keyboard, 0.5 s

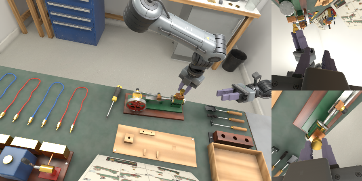R 318 609 493, -2 100 -1, -71 0 70, 24. L 471 555 437, -98 18 -13, 4 -44 -90, 30. Base. Camera 768, 10 79 60, 99 -13 0

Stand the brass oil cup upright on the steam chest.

R> a1 f3 x24
